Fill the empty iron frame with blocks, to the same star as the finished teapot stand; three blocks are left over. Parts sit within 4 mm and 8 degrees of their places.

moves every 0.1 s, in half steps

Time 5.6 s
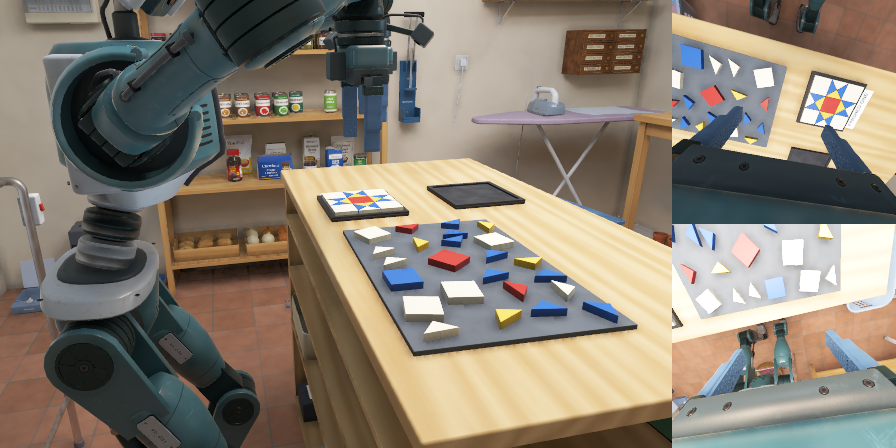C520 R507534435499600500520500402110e484492366 L517534510499600500479500598110e470491567

hold
B500499497
B500498489
B501496477
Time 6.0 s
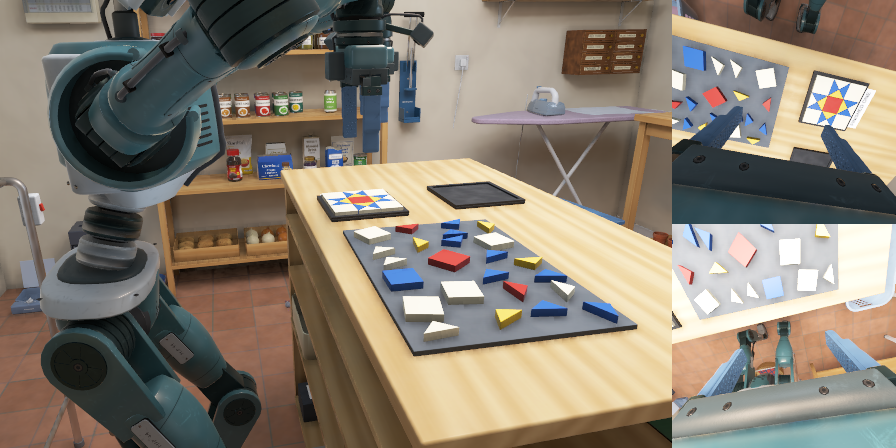C520 R506534433499600500518500402110e482492365 L517534507499600500481500598110e471491566

B501494465
B502492454
B502490444
B502488436
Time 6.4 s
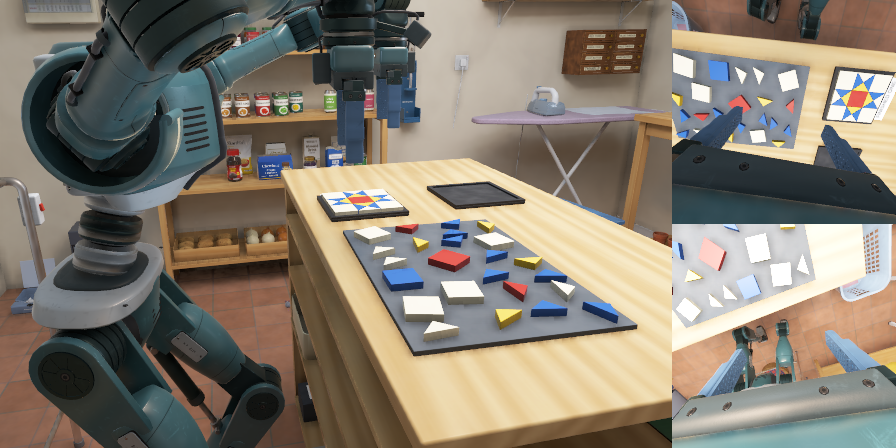C520 R503534419499600500507500400110e470492353 L522534491499600500493500600110e484491555

B502487429
B502486424
B502486421
B502485419
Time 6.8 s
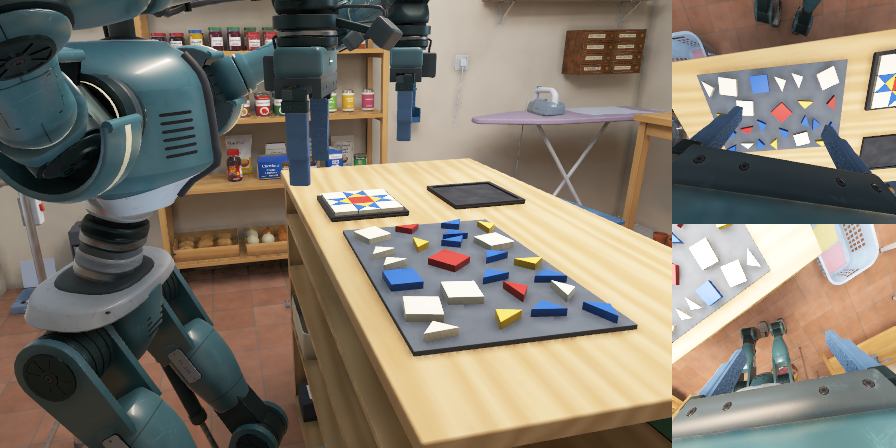C520 R491534394500600500485500401110e445492337 L526534460499600500515500599110e502491531

B502486420
B502486422
B502487425
B502487431
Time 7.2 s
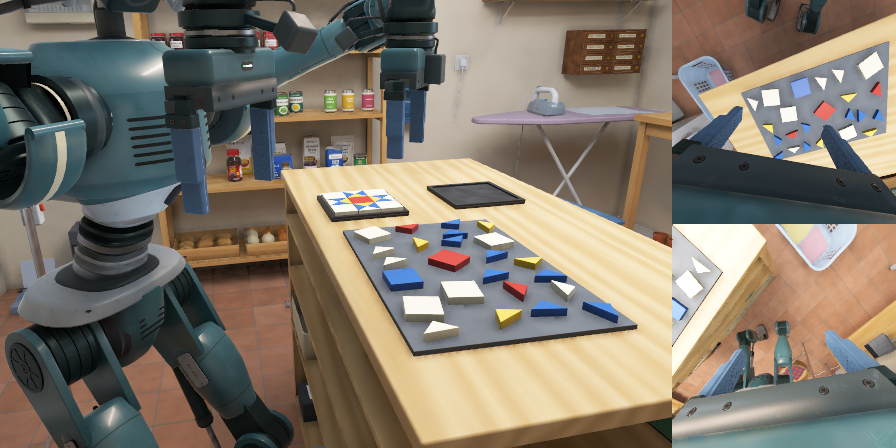C520 R471534369500600501460500408110e415492327 L522534425499600500539500592110e515491502

B501489439
B501490448
B501492457
B501494468
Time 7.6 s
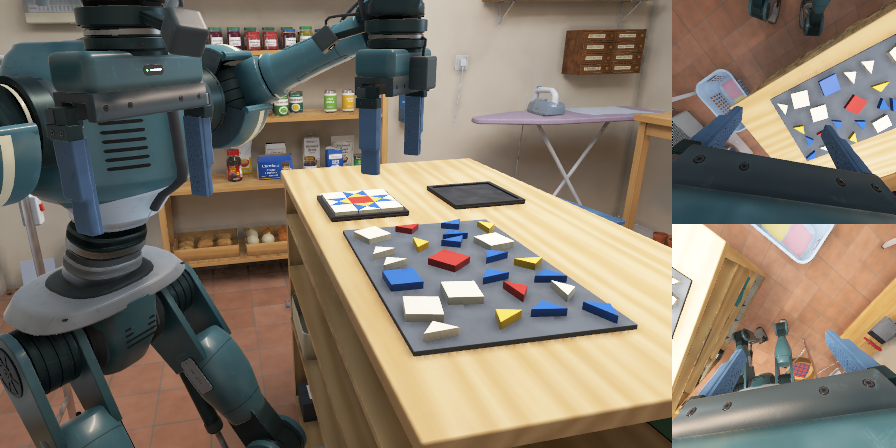C520 R458534359500600501448501414110e393492324 L515534407500600501551500586110e520491481

B501497480
hold
hold
hold
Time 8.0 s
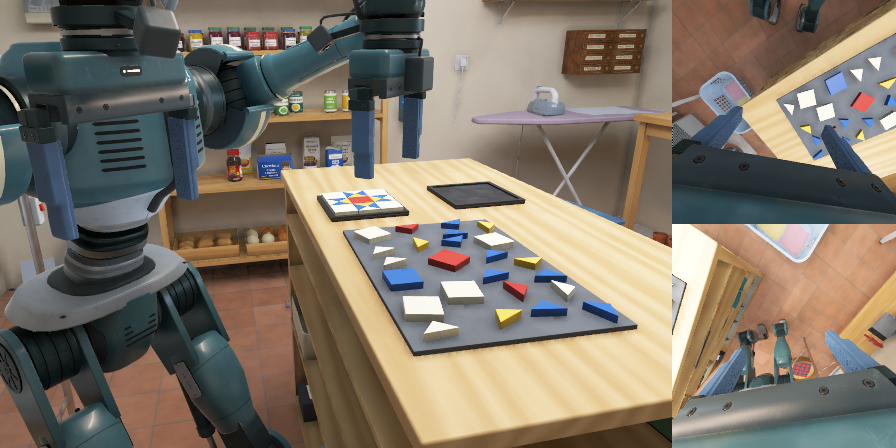C520 R455534357500600501445500416110e389492324 L514534403500600500554500584110e521491477

hold
hold
L508506521500484500470
L518512548500466500500
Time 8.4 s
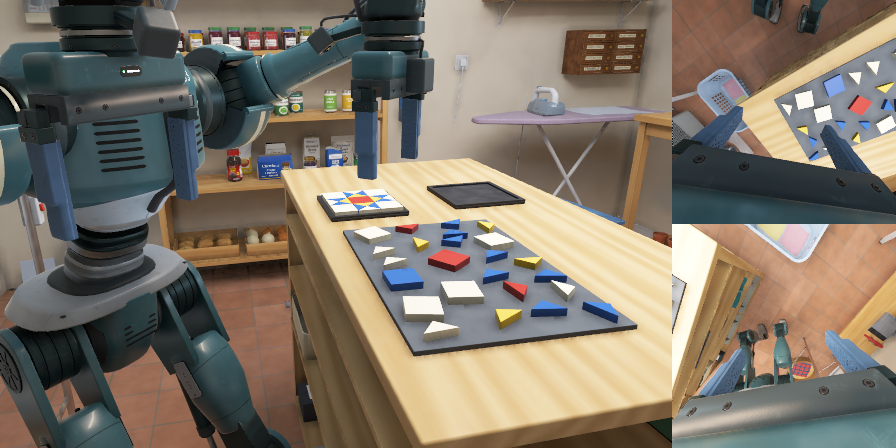C520 R455534356500600501445500416110e389492324 L515535405500600500548500588105e521491478

L529518578500448500500
L535522599500434500500
L538526607500426500500
L538526607500424500500e495514608
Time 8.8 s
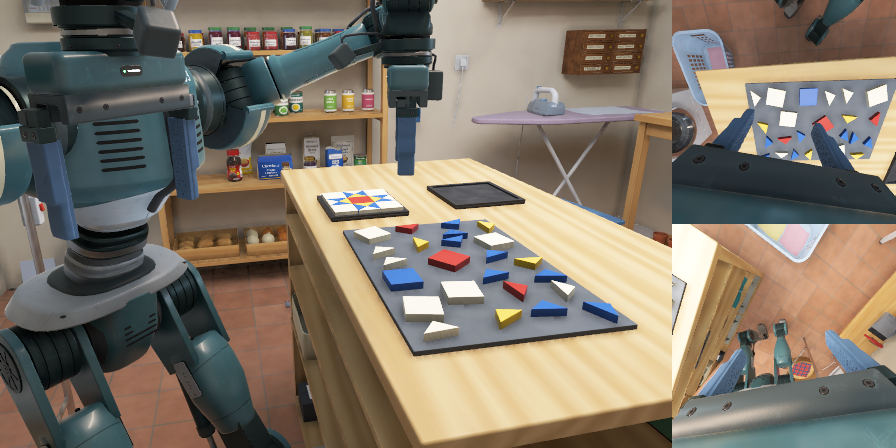C520 R455534356500600501445500416110e389492324 L522540426500600500501500600080e524494498

L538526607502424500500e488516605
L538524607502424500500e482522603
L540526607500424502500e476528600
L540526607500424500500
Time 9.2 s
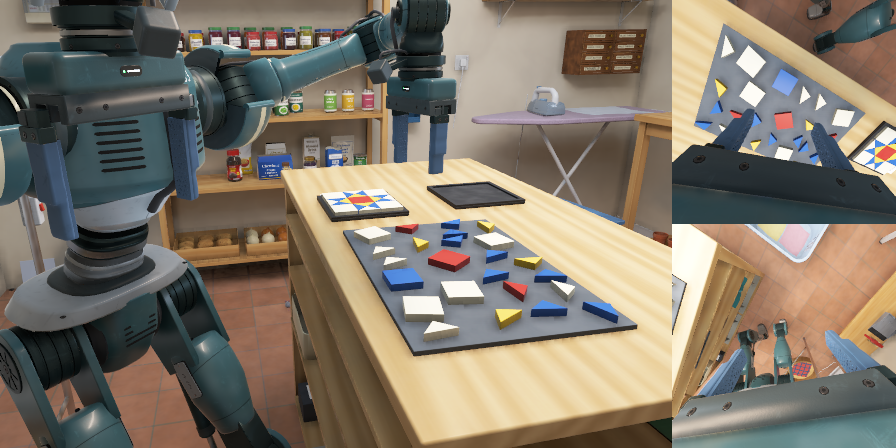C520 R455534356500600501445500416110e389492324 L529545445500600500454500589080e520499520

L540526607502424500500
L538524605502424500500
L538526605500426500500
L538526607500426500500
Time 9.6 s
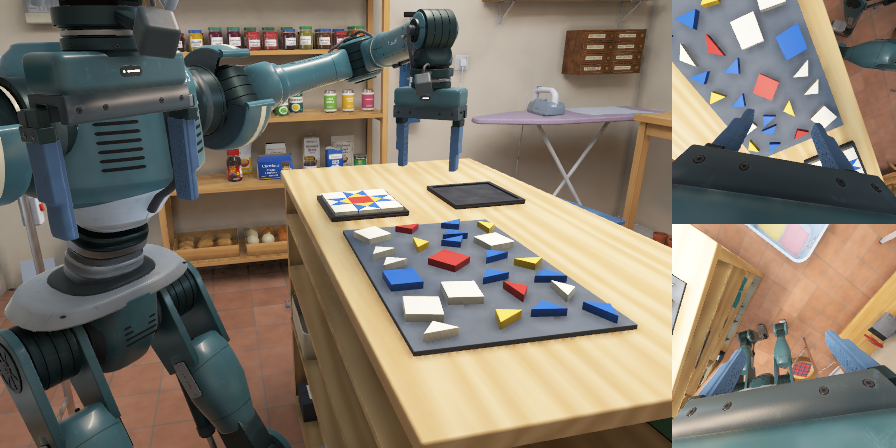C520 R455534356500600501445500416110e389492324 L538551470500600499411500546080e512508538

L538526605502424500500
L540526605502424500500
L540528603502426500500
L538528605500426500500
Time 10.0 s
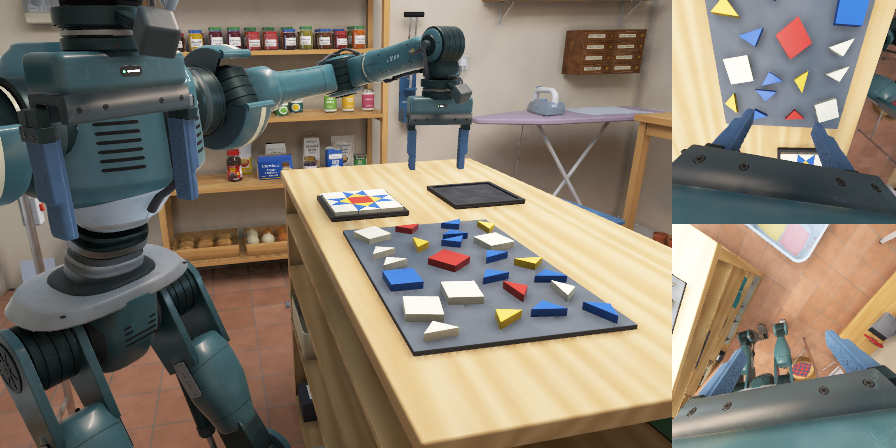C520 R455534356500600501445500416110e389492324 L547556493499600500400499492080e503517550

L538528605500424498500
L538528605502424498500
L538528605502426500500
L540528605500426500500
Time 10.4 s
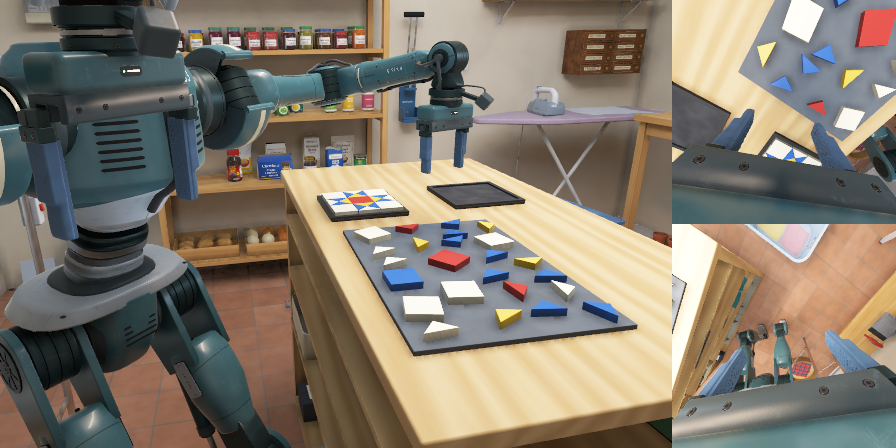C520 R455534356500600501445500416110e389492324 L554562515499600500419499441080e494522556

L540528605500426498500
L538530603502426498500e485514506
L538532603502424500500e494510501
L540532603500424500500e500504498
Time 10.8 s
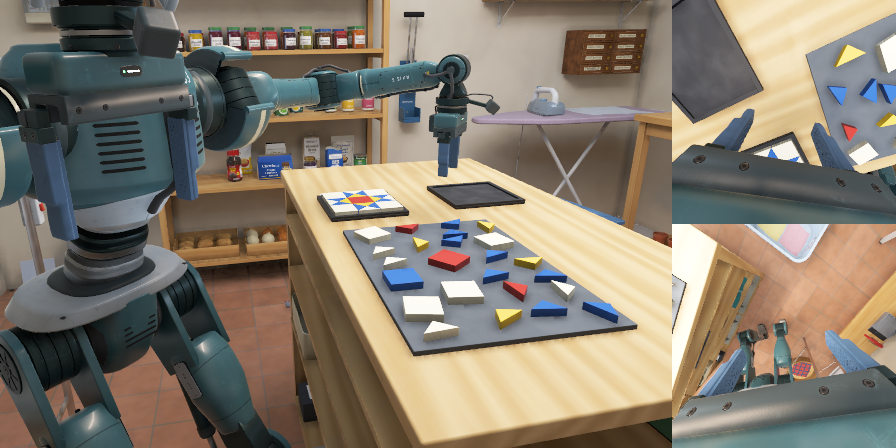C520 R455534356500600501445500416110e389492324 L563569537499600500463499407080e491525558

L540534605500424498500
L538536603502428498500
L534536589502438498500
L528534568502452498500
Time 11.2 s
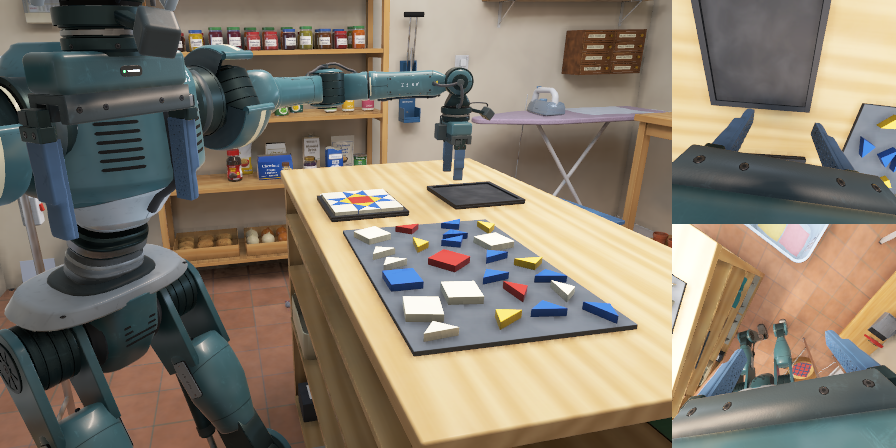C520 R455534356500600501445500416110e389492324 L570576557500600500511500401080e494523557

L518524538502470498500
L508516517500486500500
hold
hold
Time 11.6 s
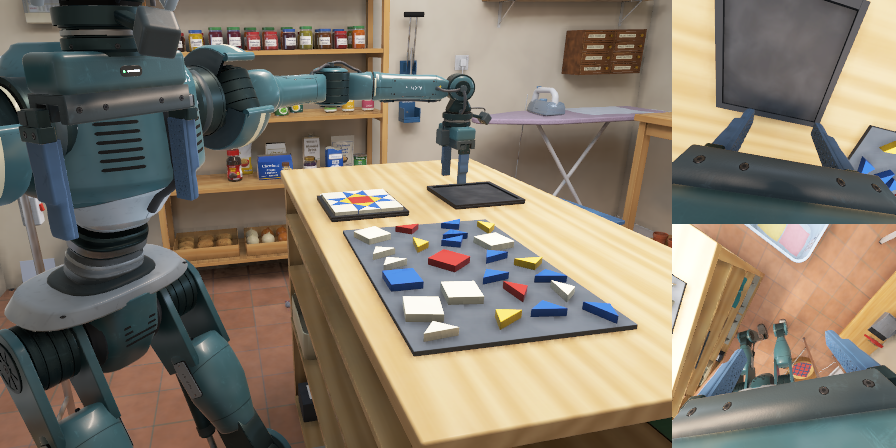C520 R455534356500600501445500416110e389492324 L571579561499600500521500402080e496522555

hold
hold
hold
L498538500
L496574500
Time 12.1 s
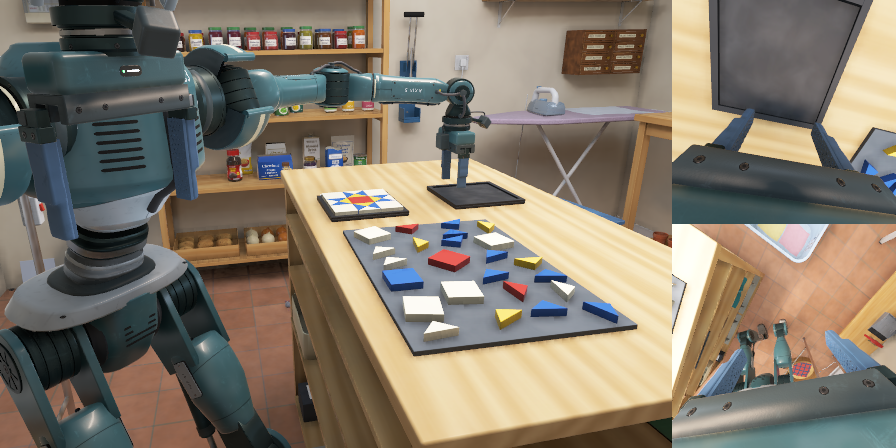C520 R454534356500600501445500416110e389492324 L571582561500600500521500402080e496522555

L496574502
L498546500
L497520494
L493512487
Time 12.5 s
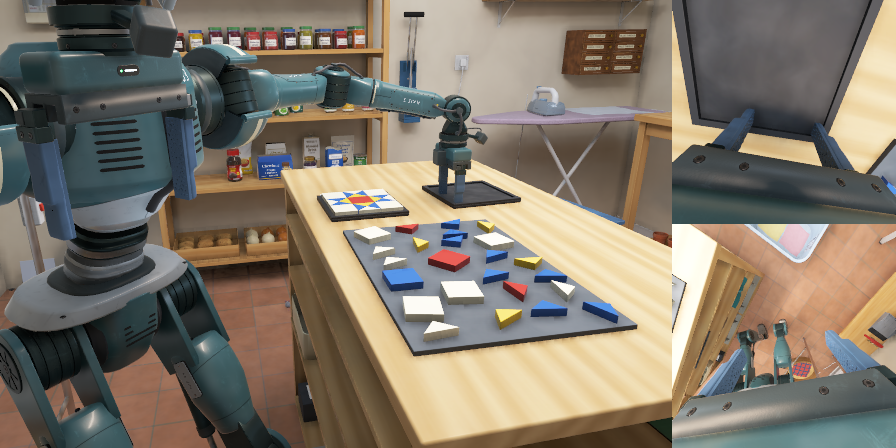C520 R454534356500600501446501416110e389492324 L570591561500600500521500402080e497523555

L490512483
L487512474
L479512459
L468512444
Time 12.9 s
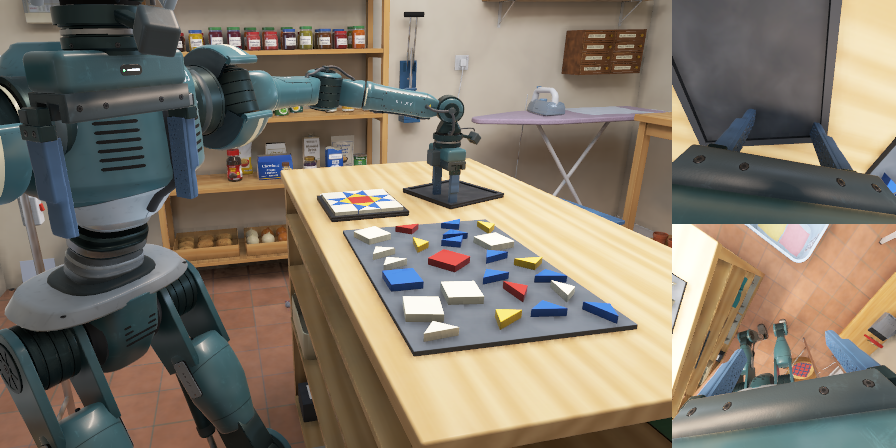C520 R454534357500600500446500416110e389492324 L565591559500600500525500403077e492524558

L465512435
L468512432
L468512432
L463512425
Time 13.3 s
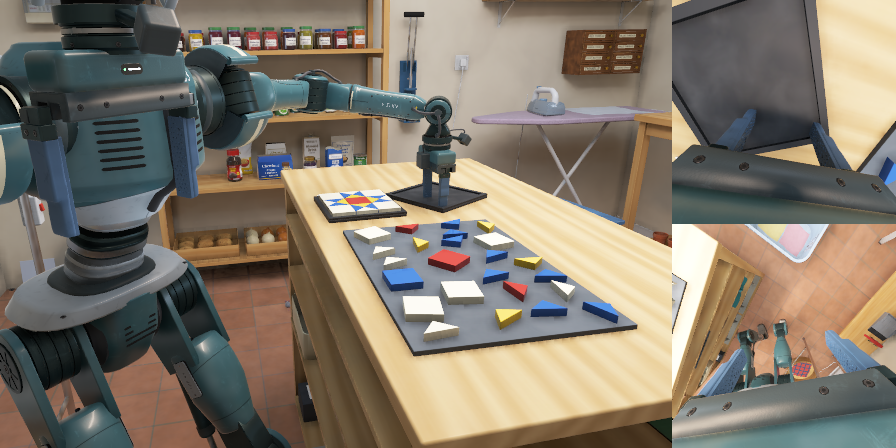C520 R454534357500600500446500416110e389492324 L559591554501600502525501403075e484526562

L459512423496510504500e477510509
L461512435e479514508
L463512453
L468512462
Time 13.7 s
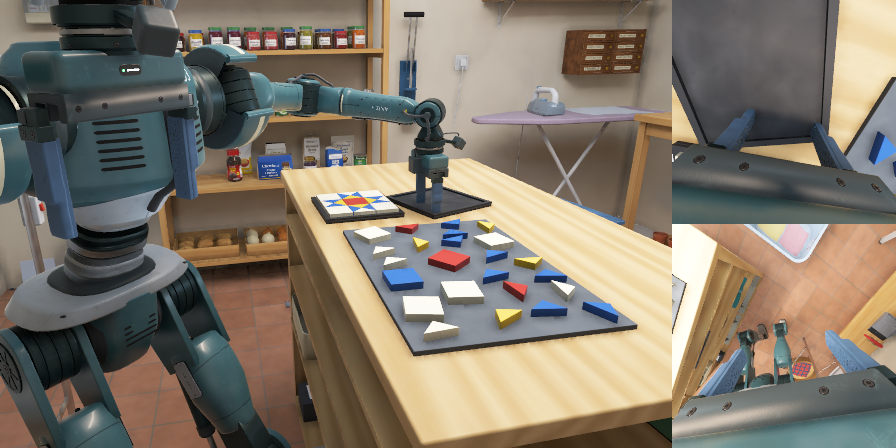C520 R454534357500600500445500416110e389492324 L552591542502600501523500403078e480529563

L473512471
L480512478
L486512484
hold
hold
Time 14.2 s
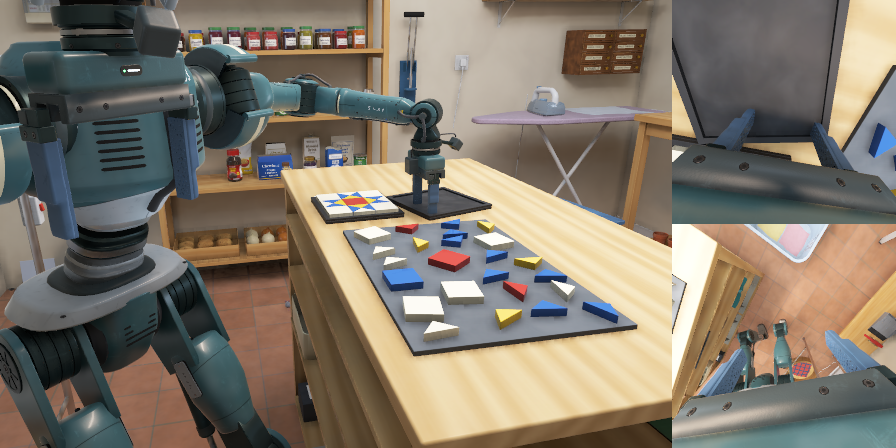C520 R455534357500600500445500416110e389492324 L550591540502600500523500403079e478529564

hold
L495510495
L498506502
L498494504
L498482500500506502481
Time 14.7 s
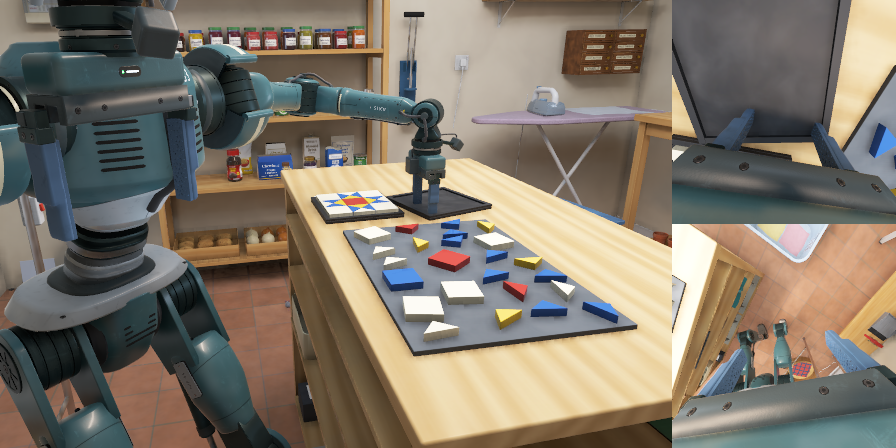C520 R455534356500600501445500416110e389492324 L550591541500600500522500403080e479529564

L496468483498516500500
L493464461498532500500
L490470434500552500500
L486476414500568500500e523496491
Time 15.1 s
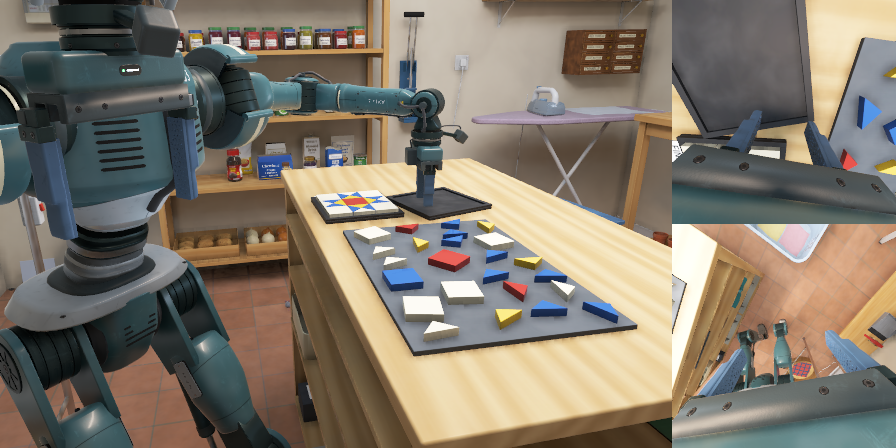C520 R455534356500600501445500416110e389492324 L549585533500600500500500400061e480528564

L483480405500576500500e530496487
L483484403500576500500
L483490403500576500500
L483492403500576500500
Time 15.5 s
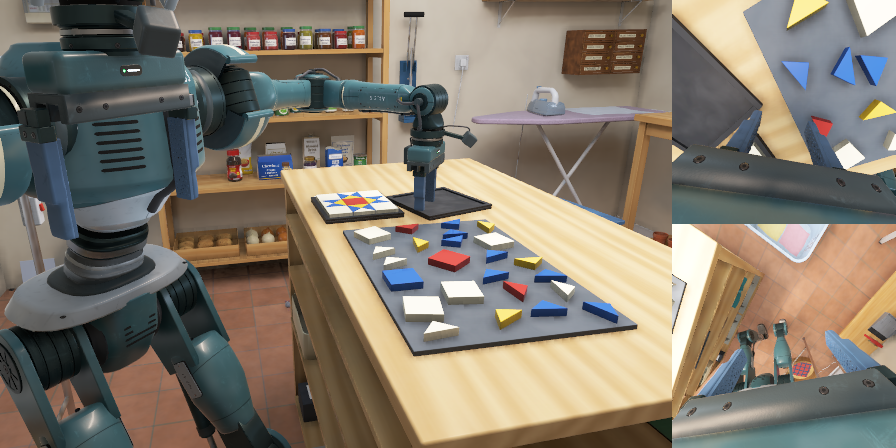C520 R455534356500600501445500416110e389492324 L546582516500600500454500411061e487526561

L483492403500576500500
L483494403498576500500
L483496403498576500500
L483496403500576500500
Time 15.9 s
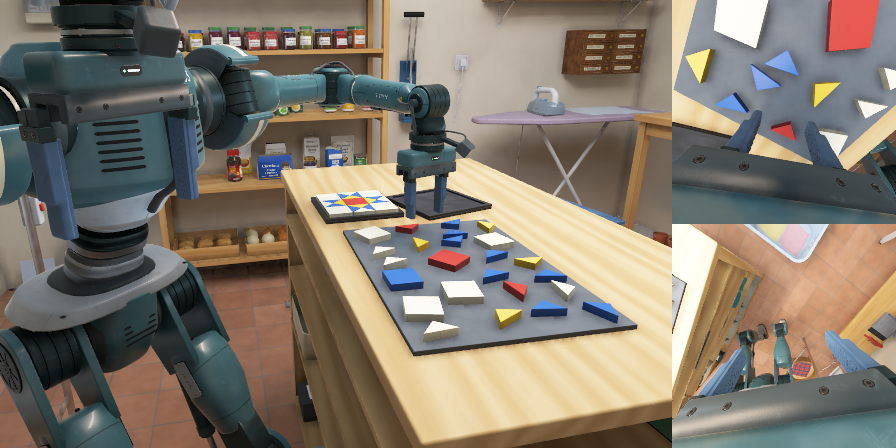C520 R455534356500600500445500416110e389492324 L542580493500600500410500456061e498522554

L483496403500576500500
L483496403500576500500e557472442
L483498403500576500500
L483496403500576500500
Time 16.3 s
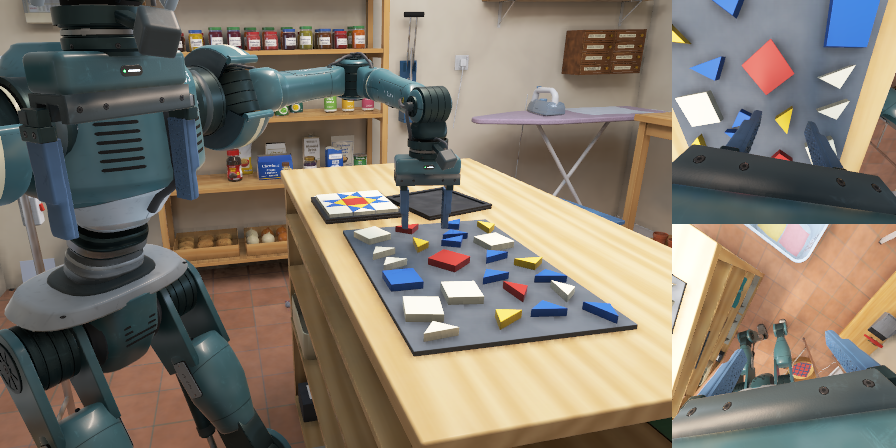C520 R455534356500600500445500416110e389492324 L538579472500600500400500510061e510516542

L483500403500576502500
L483500403498576500500
L483502403498576500500
L483502405500576500500e538484414
